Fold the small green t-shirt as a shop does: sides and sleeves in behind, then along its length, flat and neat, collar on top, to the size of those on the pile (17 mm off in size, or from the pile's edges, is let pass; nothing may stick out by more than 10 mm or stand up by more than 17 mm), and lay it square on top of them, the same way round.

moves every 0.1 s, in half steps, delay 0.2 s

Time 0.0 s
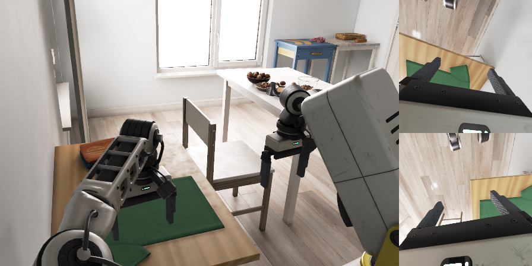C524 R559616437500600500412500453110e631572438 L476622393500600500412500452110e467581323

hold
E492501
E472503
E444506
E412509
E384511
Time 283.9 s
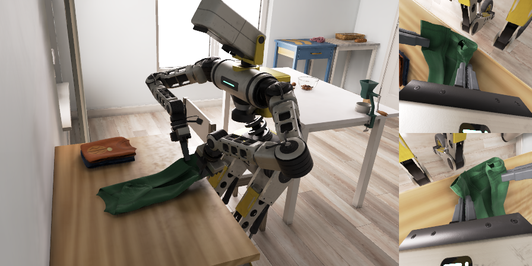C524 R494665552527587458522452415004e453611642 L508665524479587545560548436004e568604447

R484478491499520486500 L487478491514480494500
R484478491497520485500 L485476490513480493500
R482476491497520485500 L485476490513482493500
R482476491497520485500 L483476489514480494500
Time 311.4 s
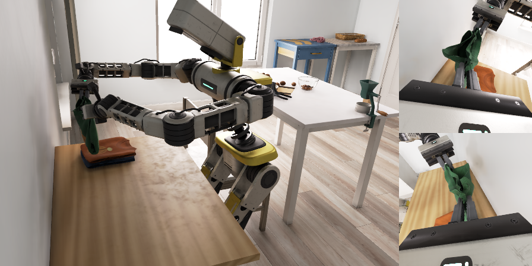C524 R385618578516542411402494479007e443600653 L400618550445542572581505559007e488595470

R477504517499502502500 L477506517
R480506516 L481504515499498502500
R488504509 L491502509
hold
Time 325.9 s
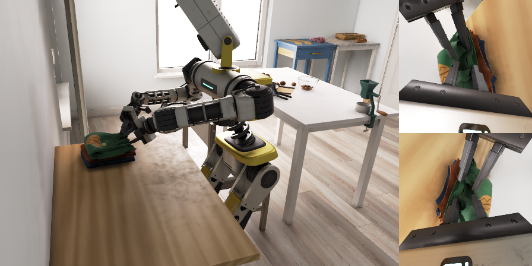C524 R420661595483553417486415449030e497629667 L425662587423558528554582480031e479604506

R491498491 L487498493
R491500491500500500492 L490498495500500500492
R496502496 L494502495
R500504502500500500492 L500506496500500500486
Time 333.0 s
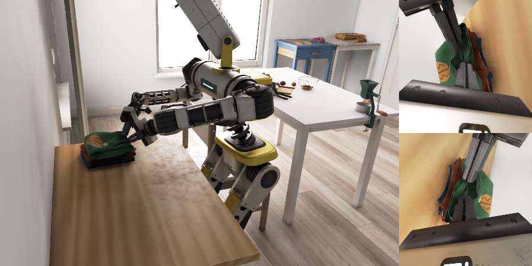C524 R420662596483553417486415449004e498630667 L428663586423558528554582480003e480605504

R503488510 L514494501
R501486510 L512488499
R499484510 L510482497
R497484510 L510482497
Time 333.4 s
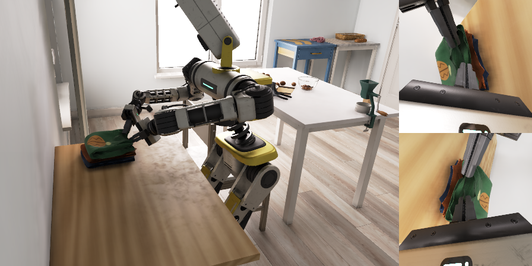C524 R421660599483553417486415449004e499629668 L431661586423558528554582480003e480604504

R497484510 L510482497
R497486510 L508484495
R495488510 L506486496
R495492510 L505488494
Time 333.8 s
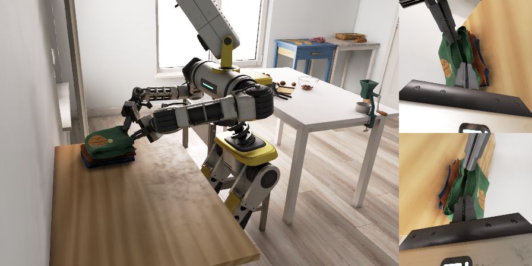C524 R421656601483553417486415449004e499628669 L433658585423558528554582480003e479602502

R497492508 L505488494500500500500
hold
hold
R498500502
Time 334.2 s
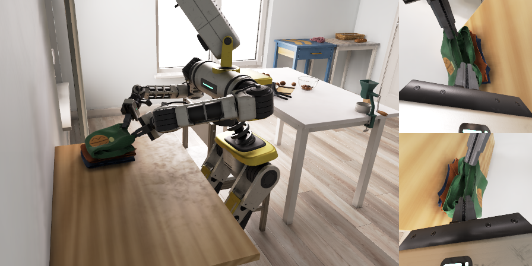C524 R420655602483553417486415449004e499627669 L434655584423557528554582480003e479601501

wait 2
R498506502 L502506498
R498510502498502500500 L502510498
R498514500496502502500 L502514498
R498516500494500502500 L502518498
R498518500494500502500 L504518498e500504504
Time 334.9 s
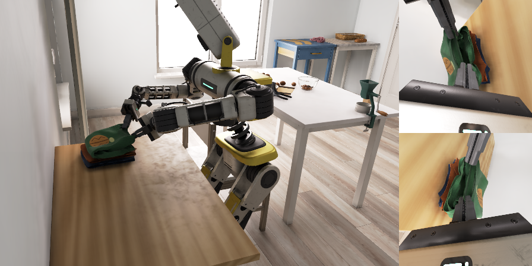C524 R420656602483552416486415450004e499628668 L434656584423557528554582480003e479602501

R498518500494502502500 L502518498e498498506
R498518500496502500500 L502518498e498496506
R498518500496500500500 L502518496e497488510
R498516500496500502500 L502516496e497486510
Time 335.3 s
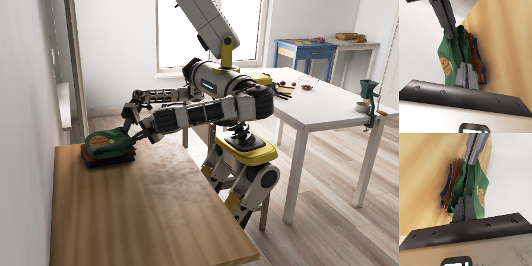C524 R420660602482548414487412454004e500631666 L434660584423557528554582480003e479602502

R498512502496502502500 L502514498e497488510
R498506502
hold
hold
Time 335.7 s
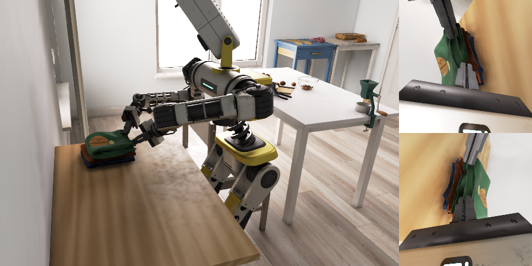C524 R420663602482545413487411456004e500633665 L434663584423557528554582480003e479600504

hold
R498500500
R498498498500502500510 L500500500500500500506
R496498498500500500506 L498498500
R498498498500500500503 L496498500500500500513
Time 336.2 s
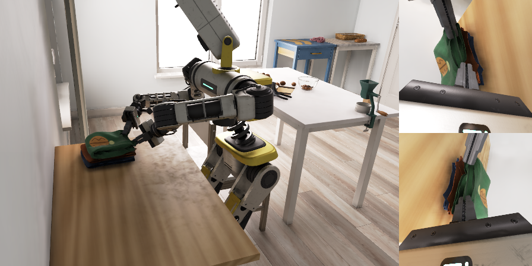C524 R420663601482545413487411457013e500633665 L434663584423557528554582480003e479600504

R502500500 L498500502
R504500504500500500508 L504500502500500500515
R507500509 L512500503
R509502513 L518500505
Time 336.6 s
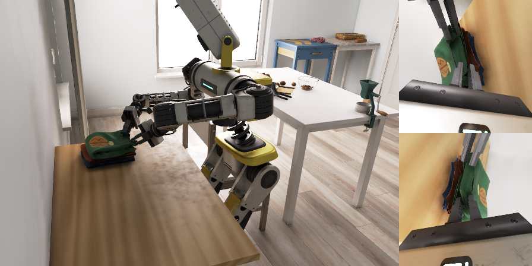C524 R420662602482545413487411456019e500633665 L434663584423557528554582480018e479600504

R514500519 L522500504
R516498523 L526498504e499492508
R516494521 L526494504
R514488521 L526488504
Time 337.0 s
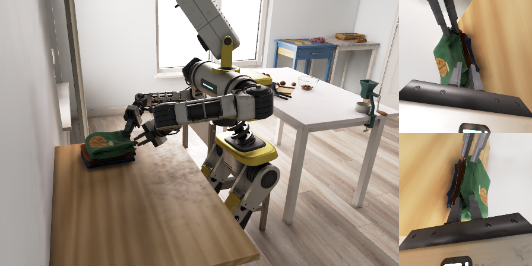C524 R423662606482545413487411457019e504632665 L439663585423557528554582481018e479599505

R514480521 L524480504e502506494
R513476517 L520476504e503516490
R507484509e510502499 L512484501
R502494504 L504494500
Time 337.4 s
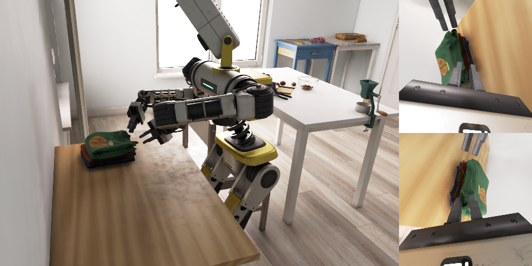C524 R426658610482545413487411456019e508630667 L444659586423557528554582480018e479600504

hold
hold
R492492503502502494500 L495492490504498496500
R486484505503504486500 L492482481509498489500
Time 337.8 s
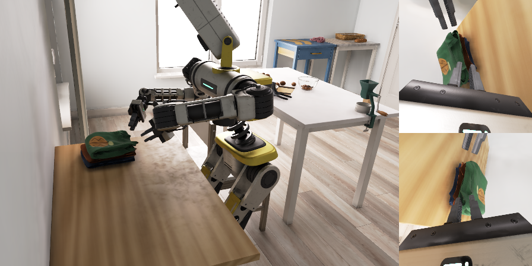C524 R426658610482545413487411456019e508631666 L445658586423557528554582480018e479600503

R482478505505506482500 L490476475513498487500
R478476506504506480500 L490476471515498487500
R476474504504506478500 L485474469517498485500
R474472502504506476497 L481474467517496483500
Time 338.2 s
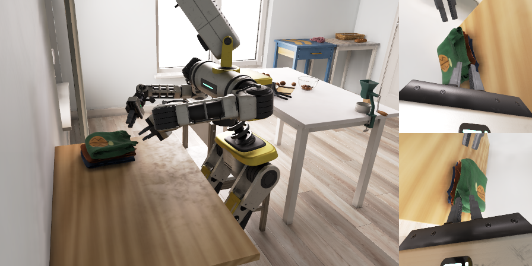C524 R422653612485550415474415455019e502626670 L443653580428561532561578489018e480598494

R470474498504506474500 L479474468519496482500
R468478497504508474500 L475476468519498482497
R467482493506510471500 L471482470520496480500
R465486489506510471500 L468486473520494478500
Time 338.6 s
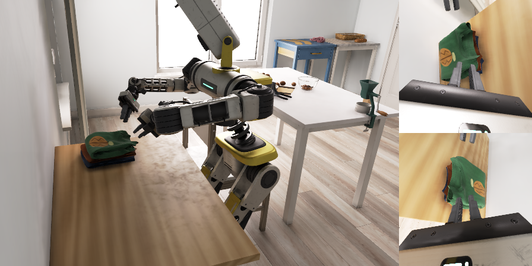C524 R416648612491555417456423454016e492620673 L438648573436566539571570500017e483594482

R460490483506510471500 L462490475520490478500
R458492479506512469500 L458492475520488478500
R456492472506514469500 L454492476522486476500e505486488
R455494468506514471500 L452492474520486476500
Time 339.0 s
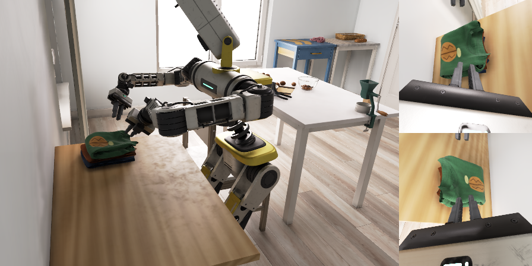C524 R408645608498560420436438455016e478610674 L430645568444569546582556516015e485593476

R459494469506512475500e427418486 L456494478518488478500
R464496473506510477500e428392478 L460496481517490483500
R464496477506512477500e423372460 L460498481515488483500
R460496475506514475500e423386440 L456498479516488481500
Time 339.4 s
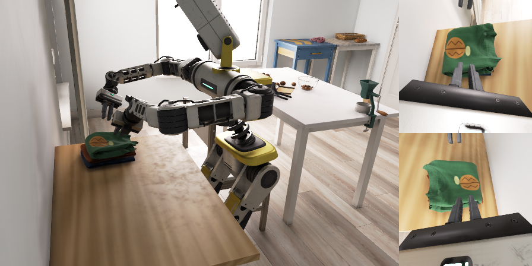C524 R399644601503563423421455459016e462591670 L420644563451570551587539531015e486591475

R463502467506514473500e428426432 L454500482518488478500
R465504465506516475500 L455506484516486481500
R469506466506518475500 L459510485513486483500
R475512470504516476500 L461514487511488485500
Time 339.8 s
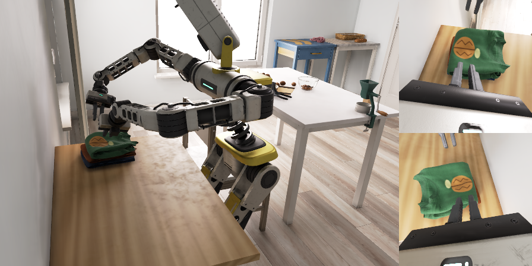C524 R390644595507566426410473467016e447574657 L410644558456571555588520543015e485595477

R478516472504516478500 L461516489509490487500
R480518474504516480500 L465518491509490487500
R484518475505514482500 L469518492509490489500
R486518477505510484500 L471518492507490491500
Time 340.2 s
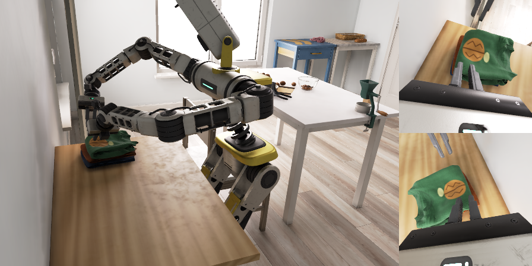C524 R385647589510567427403491478016e439573647 L402647556459571558585507552015e483600483

R491514483503508488500 L479516494505492492500
R495506490 L490506497
hold
hold
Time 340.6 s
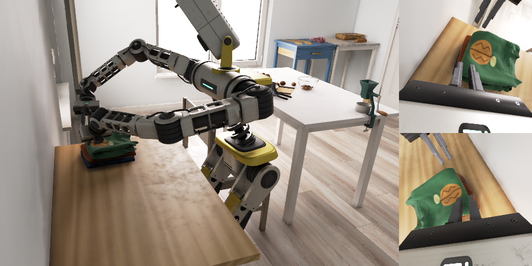C524 R383650585512568428401501484016e435574641 L397650555461571559583500556015e482603488

L500500500
hold
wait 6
Re504504504 L500498500e500504498
R500498500e506508505 Le498510496
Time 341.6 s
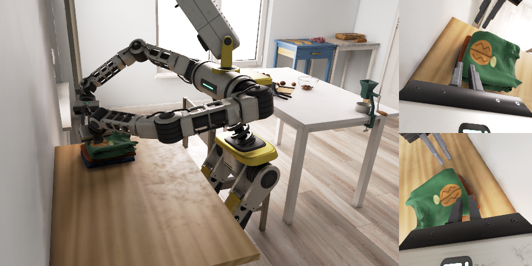C524 R383650585512568428401500484016e435574641 L398650555460571558583500556015e482603488

Re508512505 Le498512494
Re509514507 Le498512494
Re509516507 Le498514494
Re508518505 Le498516496
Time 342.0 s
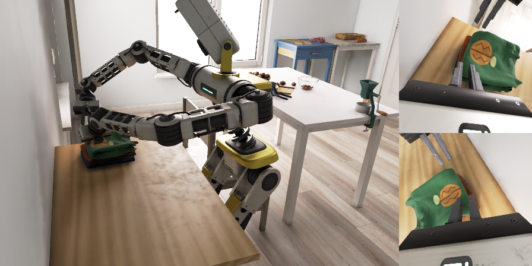C524 R383650585512568428401500484016e436577643 L397650555460571558583500556015e482605487

R500500500e508520505 Le498516496
Re508520505 Le498516496
Re510520505 Le498518496
R500500500e508520505 Le498518498
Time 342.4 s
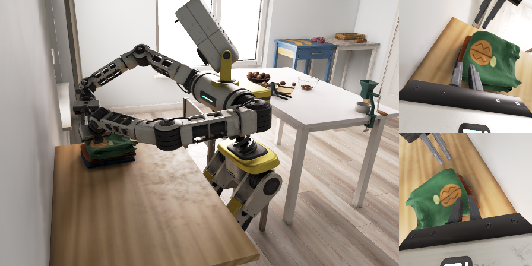C524 R383650585512568428401500484016e438581644 L397650555460571558583500556015e481609486

Re508518503 L500500500e500514498
Re506514502 Le500512500
R500502500 L498502500
Re502504500 Le500504500
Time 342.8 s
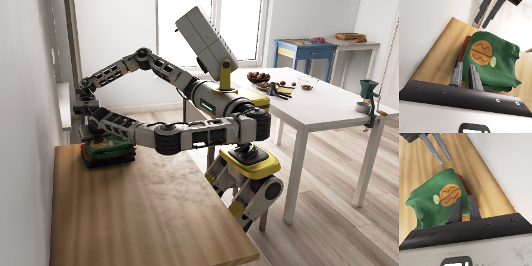C524 R383650585512568428401500484016e440585645 L398650555460571558583500556015e481612485

hold
hold
hold
R508504497 L502508502
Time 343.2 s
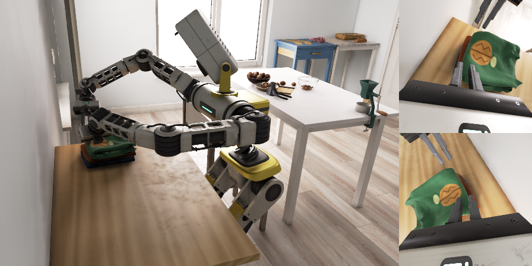C524 R383650585512568428401500484016e440585645 L397650555460571558583500556015e481613486

R516508497 L502514504
R520510498 L502516504
R520512498 L502518504
R514516497 L502520504
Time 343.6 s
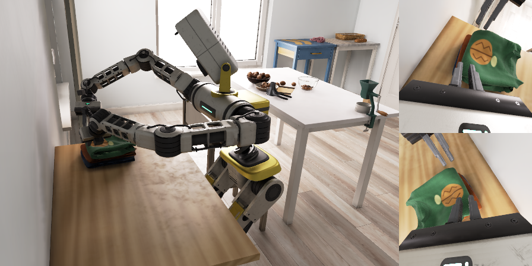C524 R386652584512568428401500484016e442585647 L398652555460571558583500556015e481614486

R508518497 L500522502
R500522498 L496524500
R492524497 L494524498
R488526495 L494524497
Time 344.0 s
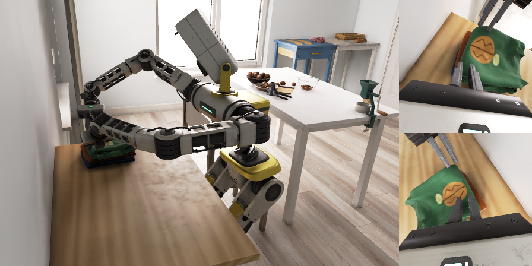C524 R388655584512568428401500484016e442586647 L398657556460571558583500556015e481616486

R488528495 L494522497
R490524497500500500497 L494520497
R494520498500500500509 L496518498
R496514498 L498516498
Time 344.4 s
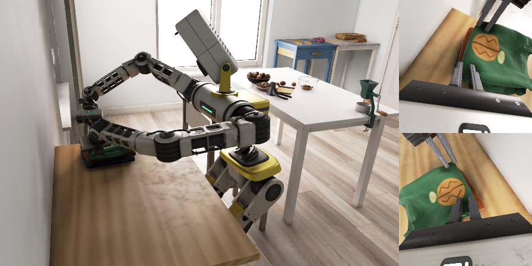C524 R385661583512568428401500484016e438590644 L396662555461571558583500556015e481619488

R498514498 L498514500
R498512500 L498512500
R498510500 L498512498
hold
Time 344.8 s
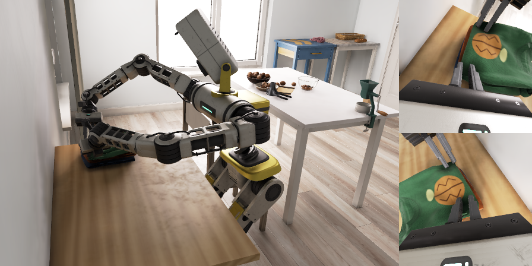C524 R385664583512568427401500484015e437591643 L396664555460571559583500556015e481621489

hold
hold
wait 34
R498496500 L500500498
R498484500 L500488498
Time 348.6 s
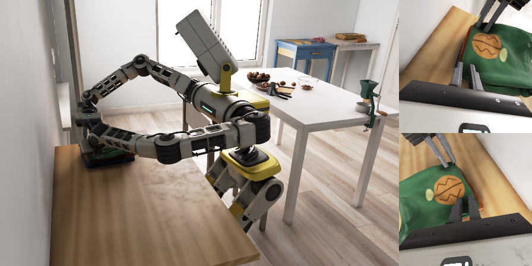C524 R385664582512568427401500484015e437591643 L396664555460570559583500556015e481621489

R500474498 L498476498
R498464498 L498464498
R496462500 L496458500
R492462503 L496456500
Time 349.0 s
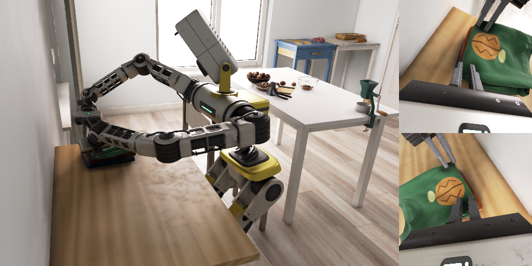C524 R385660582512568428401500484015e438589644 L396661555460571558583500556015e481618488

R488466501 L496462500
R488472501 L494468500
R494484500 L496482500
R498494500
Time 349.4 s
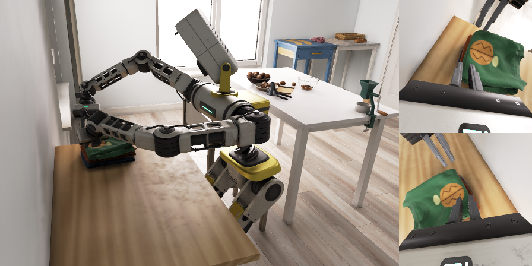C524 R383652583512568428401500484015e439586643 L395652555460571558583500556015e480614489

hold
hold
R499518510 L510498497498502500504
R497536518 L520496494496502498510
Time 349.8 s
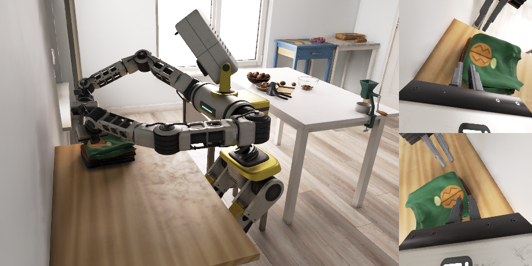C524 R382650583512568428401500484015e439586643 L394650555460571558583500556015e480613489

R499546514 L527496492496502496500
R498550506 L531496489494504495507
R500544502 L533496489494504495500
R500534500 L536496493494504495508
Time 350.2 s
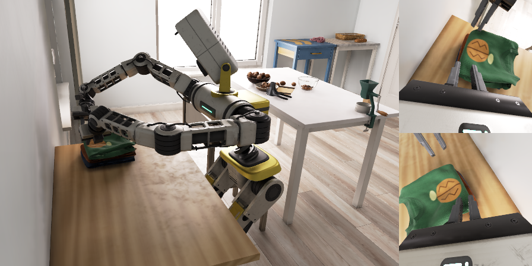C524 R382659585512568428401500484015e437591643 L400649553463574556584500554032e482611484

R500522500 L538498493492504495500
R500514500 L538498493492504495505
R500510500 L536502493492504495500
R500506500 L534504495492504495504
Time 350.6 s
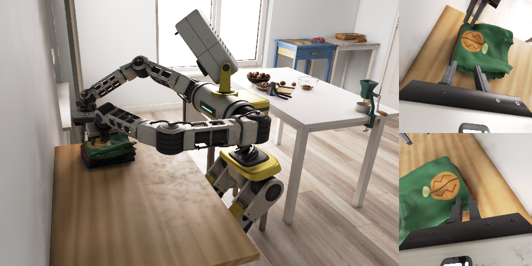C524 R382664585512568427401500484015e436593642 L408648551468578553585500552045e484608479

R500494502 L532508497494504497500
R500478502 L530510498494502497504
R500462500 L528510498494502497500
R504454500 L526510500494502497500
